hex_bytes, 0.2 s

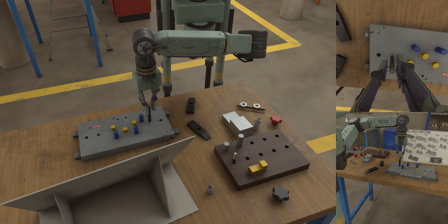R -81 619 763, 0 100 0, -91 0 -41, 19. Base. Camera 731, -2 65 76, 100 2 0

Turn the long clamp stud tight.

7F67DB8007FB80327BD85800800800
